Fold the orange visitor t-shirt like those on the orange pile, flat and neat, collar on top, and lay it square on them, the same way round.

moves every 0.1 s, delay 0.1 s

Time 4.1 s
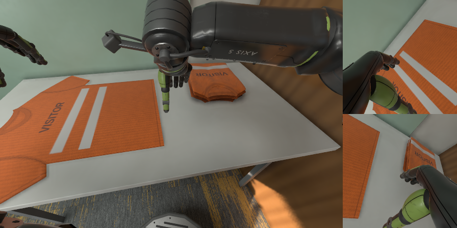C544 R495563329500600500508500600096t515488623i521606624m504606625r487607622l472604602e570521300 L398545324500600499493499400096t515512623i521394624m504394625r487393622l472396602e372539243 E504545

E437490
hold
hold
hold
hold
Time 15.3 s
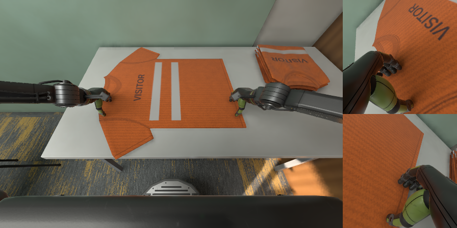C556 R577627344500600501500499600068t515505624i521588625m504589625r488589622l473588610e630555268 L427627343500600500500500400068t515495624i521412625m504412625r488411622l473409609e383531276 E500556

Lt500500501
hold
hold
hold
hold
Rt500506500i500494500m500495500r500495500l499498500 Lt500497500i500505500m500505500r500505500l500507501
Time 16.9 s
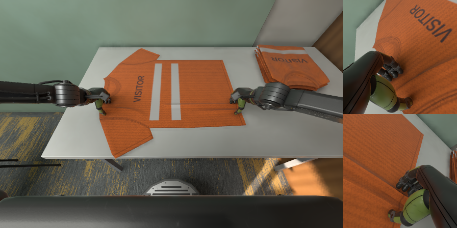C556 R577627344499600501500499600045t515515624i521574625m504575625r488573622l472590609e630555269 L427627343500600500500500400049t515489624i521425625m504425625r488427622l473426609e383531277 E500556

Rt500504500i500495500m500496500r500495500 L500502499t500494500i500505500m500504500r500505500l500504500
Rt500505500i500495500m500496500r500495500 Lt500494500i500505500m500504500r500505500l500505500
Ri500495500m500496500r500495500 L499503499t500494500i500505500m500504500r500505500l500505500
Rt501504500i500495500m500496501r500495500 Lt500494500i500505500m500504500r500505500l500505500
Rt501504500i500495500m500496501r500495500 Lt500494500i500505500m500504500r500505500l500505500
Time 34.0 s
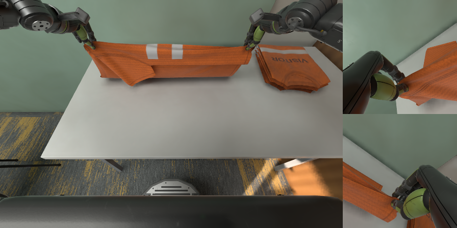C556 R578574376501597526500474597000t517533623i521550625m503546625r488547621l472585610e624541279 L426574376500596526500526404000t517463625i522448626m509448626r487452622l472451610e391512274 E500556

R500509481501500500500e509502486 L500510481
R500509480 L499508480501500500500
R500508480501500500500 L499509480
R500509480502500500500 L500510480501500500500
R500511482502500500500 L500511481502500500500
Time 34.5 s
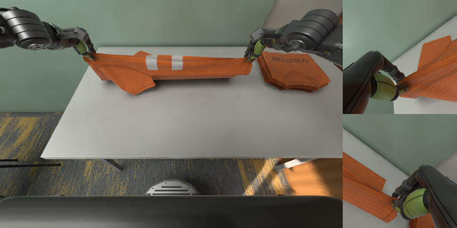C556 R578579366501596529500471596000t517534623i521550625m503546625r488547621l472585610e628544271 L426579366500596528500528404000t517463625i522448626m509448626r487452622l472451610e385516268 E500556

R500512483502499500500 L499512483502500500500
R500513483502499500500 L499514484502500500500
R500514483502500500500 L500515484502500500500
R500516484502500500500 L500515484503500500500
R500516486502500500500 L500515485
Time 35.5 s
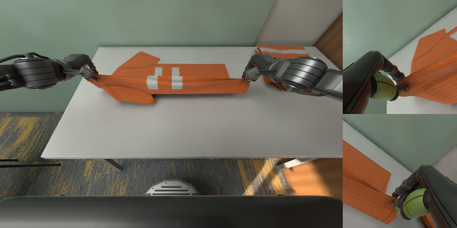C556 R578592355501594534500466594000t517534623i521550626m503546625r488547621l472585610e633549262 L426592355500594534500534406000t517463625i522448626m509448626r487452622l472451610e376529262 E500556

hold
hold
R500499498501500500500
hold
hold
hold
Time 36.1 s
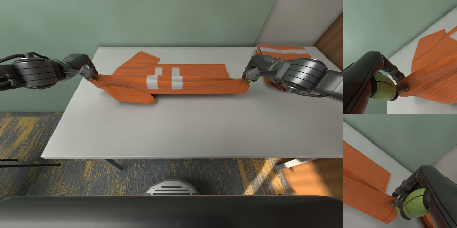C556 R578592355500594535500465594000t517534623i521550626m503546625r488547621l472585610e633549261 L426592355500594534500534406000t517463625i522448626m509448626r487452622l472451610e376529262 E500556

hold
R500498499
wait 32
Re500507500 Le500499500
Re499513499
R501500499e500515498
Re499512500
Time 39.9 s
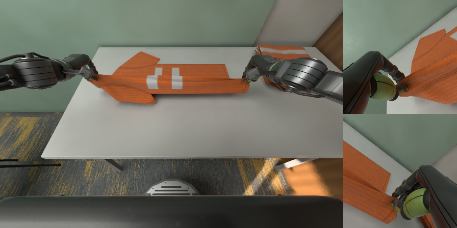C556 R578592355500594535500465594000t517534623i521550626m503546625r488547621l472585610e633552261 L426592355500594534500534406000t517463625i522448626m509448626r487452622l472451610e377529262 E500556

Re499511500
Re499514499
Re498514500
Re498514500
Re498515500
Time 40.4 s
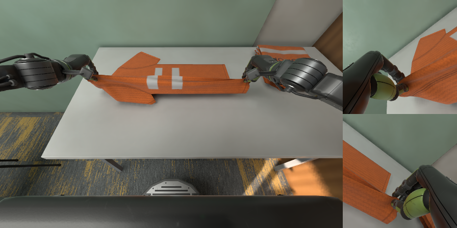C556 R578592355501594534500466594000t517534623i521550626m503546625r488547621l472585610e632560261 L426592355500594534500534406000t517463625i522448626m509448626r487452622l472451610e377529262 E500556

Re497516500
Re496518500 L500498498
Re495519501
Re495521500
Re493522501
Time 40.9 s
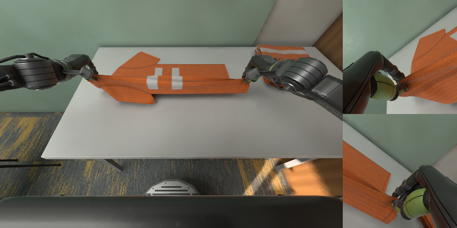C556 R578592355500594534500466594000t517534623i521550626m503546625r488547621l472585610e631569261 L426592355500594534500534406000t517463625i522448626m509448626r487452622l472451610e376529262 E500556

Re492523501
Re489526502
R501501498e490524500 L500501498501500500500
R501505496501500500500 L500505496
R500510493502500500500 L499510493502500500500
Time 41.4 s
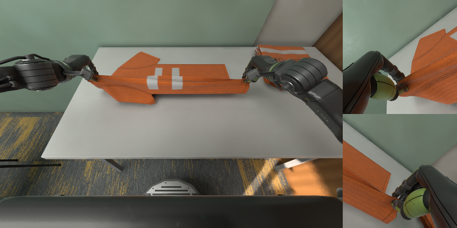C556 R578593354500594535500465594000t517534623i521550626m503546625r488547621l472585610e626582260 L426593354500594535500535406000t517463625i522448626m509448626r487452622l472451610e376530261 E500556

R500514490503500500500 L499514489503500500500
R500517487503500500500 L500517487503500500500
R501517486503501500500 L500517486503500500500e497511496
R500517486503500500500 L500517486503500500500e497508496
R500516485503500500500 L500516485503500500500e497507495
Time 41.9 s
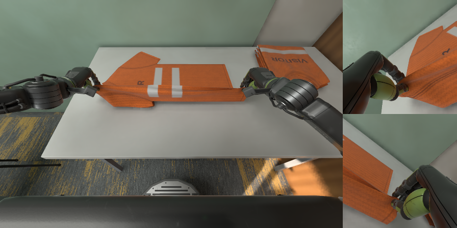C556 R578601349501592539500461592000t517534623i521550626m503547625r488547621l472585610e628582253 L426601349500592539500539408000t517463625i522448626m509448626r487452622l472451610e374536259 E500556

R500515484503500501500 L499516484503500500500e497507494
R498514484503500501500e496517477 L499514483503500500500e498507494
R498512483504499500500e473554468 L500513482504500500500e497507495
R501513481504500500500e452574460 L500513481504500500500e497507494
R504514480503501499500e444566459 L500513481503500500500e497507494
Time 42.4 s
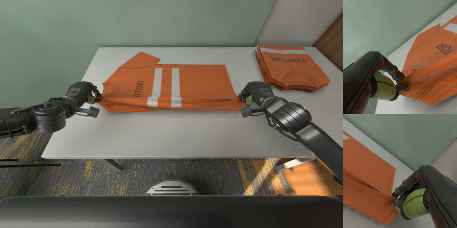C556 R577609341499589545499455589000t517534623i521550626m503547625r488547621l472585610e625592240 L426610340500589545500545411000t517463625i522448626m509448626r487452622l472451610e372539256 E500556

R502513481503501499500e449547464 L500512481503500500500e498506495
R501513481503501499500e458530467 L500513481503500500500i496527486e499505497
R501513481503500500500e466519468 L500513482503500500500e499504498
R501512482503500500500e473510468 L500512482502500500500e499505497
R501512482e478504469 L500511481502500500500e498507496
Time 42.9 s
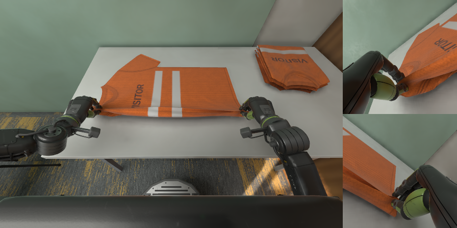C556 R578616331500587550500450587000t517534623i521550626m503547625r488547621l472585610e600616220 L426616331500586550500550414000t517463625i522448626m509447626r487452622l472451610e372543254 E500556

R501510481502500500500e483499470 L500511481502500500500e499505497
R500510480502500500500 L500510481e500505497
R501509480 L500509481501500500500e497507491
R501508480501500500500 L500508480e497510487
R501506482 L500507481
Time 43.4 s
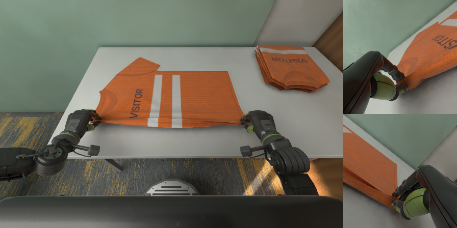C556 R578622320500585553500447585000t517534623i521550626m503547625r488547621l472585610e592615204 L426622320500585553500553415000t517463625i522448626m509447626r487452622l472451610e371546251 E500556

R500505486 L501505485
R500503491 L501503491500500500500
hold
R501501500
hold
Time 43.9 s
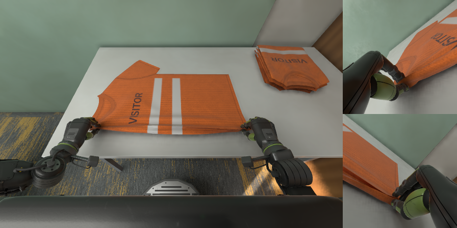C556 R578624315500584554500446584000t517534623i521550626m503547625r488547621l472585610e590611196 L426624314500585553500553415000t517463625i522448626m509447626r487452622l472451610e370550246 E500556

hold
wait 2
L500500502
hold
R501500501
hold
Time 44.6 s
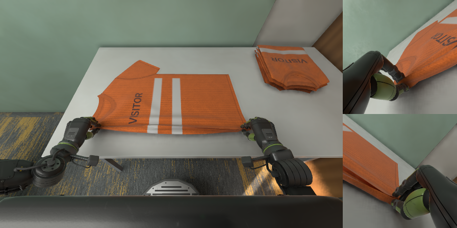C556 R578624315500585553500447585000t517534623i521550626m503547625r488547621l472585610e590611196 L426624315500585553500553415000t517463625i522448626m509447626r487452622l472451610e370550246 E500556

hold
Rt503534483i497477488m502491494r500502501l500499500 Lt504459478i497524488m496512493r500499500l500499500
R500499501t500518493i499494496m501504498r499510501l500496500 L501499501t501479491i498508496m495501497r499489501l499492501
Rt498495500i500514500m500519500r499519501l500493500 L502498501t499506498i500487500m498486499r499476502l499480501
R500499501t498484501i499520500m500521500r500520501l499496500 Lt499519499i500481500m499485499r500478500l499477500
R500499501t498480502i499520499m501517499r499517500 Lt499523500i500480499m499484499r501486499l501486499
Rt499487501i500513499m501511500r501510499l501498499 L501498501t499515501m499489500r501494498l501492499
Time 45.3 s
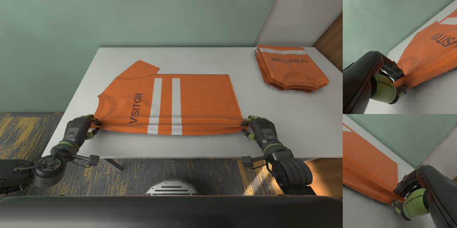C556 R578624315500585553500447585026t515526624i521567626m504567625r487568623l472579610e590611196 L426624315500585553500553415025t515473624i521433626m505433625r487429623l471429610e370550247 E500556

R500499500t500496500i500505499 Lt500504500i500496499m500494500l502495499
R500499500t500499500i500501500 L502498500
R500499501 Lr500499500
R500498501i500499501e495504501 L501498501
Rt500501500e495504501 L501498501
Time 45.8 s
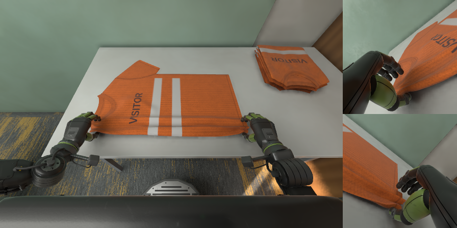C556 R578623315500585553500447585041t515518624i521575625m504575625r488575622l473577609e589611196 L426623315500585553500553415041t515481624i521425625m504425625r488425622l473423609e370550246 E500556

R499499501 Le501498504
hold
L501499501
hold
hold
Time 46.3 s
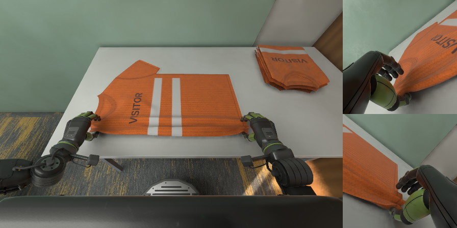C556 R577622315500585553500447585040t515519624i521574626m504575625r488575622l473577609e588612196 L427623315500585553500553415041t515481624i521425625m504425625r488425622l473423609e370549247 E500556

hold
hold
R502500501
R502501502
hold
hold
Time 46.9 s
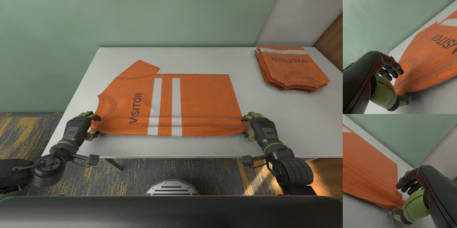C556 R578623315500585553500447585040t515519624i521574626m504575625r488575622l473577609e589612196 L427622315500585553500553415041t515481624i521425625m504425625r488425622l473423609e370549247 E500556

hold
R503499497499501500500t500492500i500508500m500508500r500508500l500507500 L499499498499500501500t500507500i500493500m500493500r500492500l500494500
R505497493498501500500e500497497 L496498494498500501500e500489499
R507495491497500500500l500506500e511489492 L494495491497500500500i500494500l500495500
R507496492 L492494490497500500500m500498500l500497500
R505498497 L495496494
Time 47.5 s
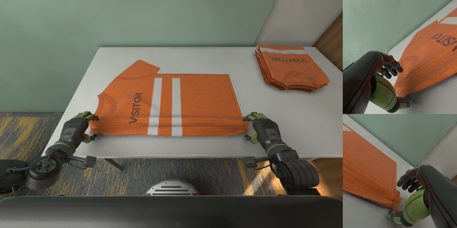C556 R579621313500586551500449586055t515512624i521582626m504582625r488582622l473584609e591610195 L425621312500586551500551414054t515487624i521419625m504419625r488418622l473417609e371543249 E500556

R502500500499500501500
L500500500499499500500
hold
hold
R504499503497500500500t500501500r500497500l500497500 L498498503497501500500t500499500r500503500l500503500
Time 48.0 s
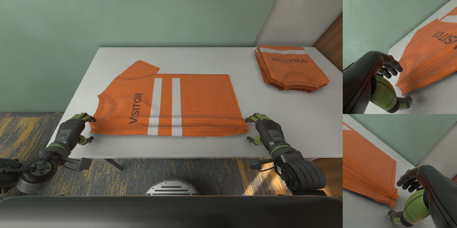C556 R580621311500587550501450587056t515511624i521582626m504582625r488583622l473585609e592608193 L424621310499587549500549413055t515488624i521418625m504418625r488417622l473415609e372537252 E500556

R508496506494499500500t501508500i500497500m500498500 L494495506494501500500t500493500i500503500m500501500e511469517
R510493510490499500500t500503500m500497500 L492491510490500501500t500498500m500503500e518456521
R510490512487500500500t501509499i500496499 L492489513487500501500t500493500i500504500m500502500e523451518
R507489514487500500500t500498500i500499500e540490542 L494488516488500500500t500502500i500501500e524455514
R503489516488500500500i500501500e543482545 L496489518489500500500m500501500e523463512
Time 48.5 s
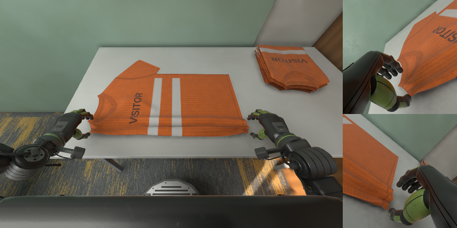C556 R584619314499593538500462593047t515517624i521579625m504580625r488580622l473582609e604607204 L420618313500593537499537407048t515484624i521421625m504420625r488420622l473418609e378521259 E500556

R500489519489500500500 L499490520490500500500e520472510
R499488522491500500500 L501489523491500501500e517479508
R498489525492500500500 L503489526491500501500e515483508
R497489528491499500500 L504489528491500500500e517485512
R495489532491499500500 L506490532491500500500e521486518
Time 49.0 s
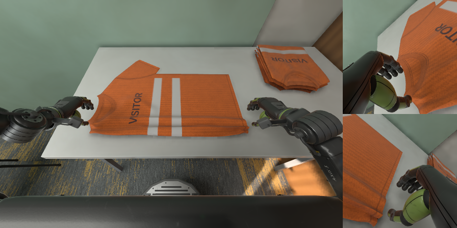C556 R584613324500598519500481598050t515514624i521579625m504580625r488580622l473582609e620599230 L419613324499598519500519402050t515486624i521421625m504421625r488420622l473418609e389506264 E500556

R494489533492500500500 L508490533492500500500e525487521
R494490529494500500500 L509491528494500500500e524489519
R494491521496500500500 L507493521496500499500e519492515
R496494511 L504496510e510497509
L501497502500500500500e502499502
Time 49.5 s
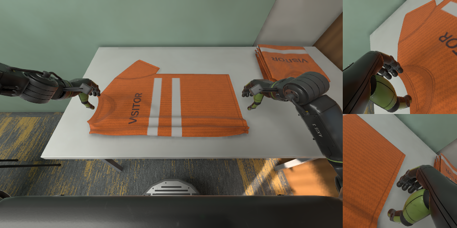C556 R581609339500600505500495600050t515514624i521580625m504580625r488580622l473582609e620595256 L423608339500600505499505400050t515486624i521421625m504421625r488420622l473418609e402499274 E500556

hold
hold
hold
hold
R499499499
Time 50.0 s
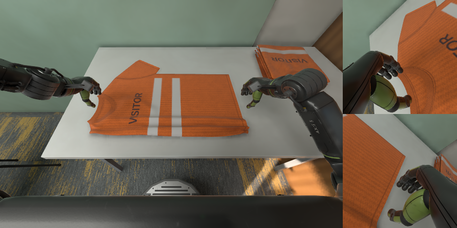C556 R581608340500600505500495600050t515514624i521580625m504580625r488580622l473582609e620595256 L424608340500600505499505400050t515486624i521421625m504421625r488420622l473418609e401500274 E500556

L499499498
hold
hold
hold
R499501506 L501502506e500504505
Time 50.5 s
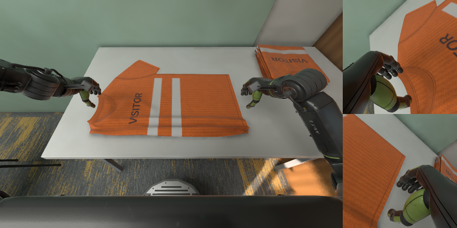C556 R581608340500600505500495600050t515514624i521580625m504580625r488580622l473582609e620595256 L423608339500600505500505400050t515486624i521421625m504421625r488420622l473418609e401500274 E500556

R498503514499500500500 L502504514499500500500e501508511
R497507523 L503508524e503512518
R497509530499500500500e490500522 L504509531499500500500e506515522
R496510533499500500500e492495524 L504510533499500500500e509516524
R496509532499500500500e494492524 L504509533499500500500e509517523
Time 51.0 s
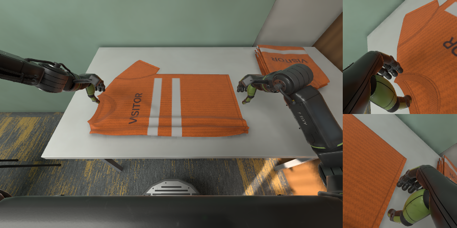C556 R580612351500600503500497600050t515514624i521580625m504580625r488580622l473582609e615595266 L425612351500600503500503400050t515486624i521421625m504421625r488420622l473418609e404506284 E500556

R496509531499500500500e493492524 L504509533e504521520
R497509532e492491524 L504510532500500499500e501525518
R496509532500500500500e490491524 L503510532499500499500e500527518
R496509531499500500500e489490523 L503509532e499528517
R497508525e491490519 L503507526e499525513
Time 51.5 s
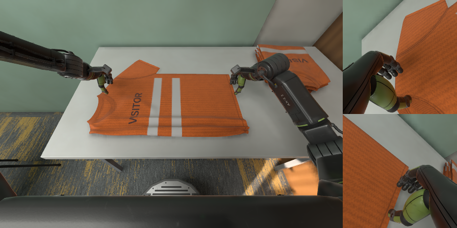C556 R578618368500600500500500600050t515514624i521580625m504580625r488580622l473582609e610590279 L427618369500600500500500400050t515486624i521421625m504421625r488420622l473418609e406518294 E500556

R499505518 L502505518500499500500e499520509
R499502508 L501501508e500511505
Le500504502
L500498499
hold
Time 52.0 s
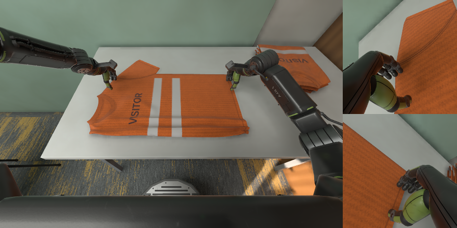C556 R577621375500600500500500600050t515514624i521580625m504580625r488580622l473582609e608589283 L428621376500600500500500400050t515486624i521421625m504421625r488420622l473418609e406523296 E500556

hold
R500504500 L499505500
R500508500 L498509501e498511503
R499511499 L498509501500501501500
R499510499 L497507500
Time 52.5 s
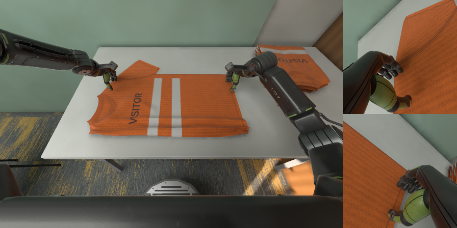C556 R577623375500600500500500600050t515514624i521580625m504580625r488580622l473582609e608590282 L427623376500600500500500400050t515486624i521421625m504421625r488420622l473418609e405527297 E500556

R500506499 L499503500
hold
hold
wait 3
R500498499 L500499498
hold
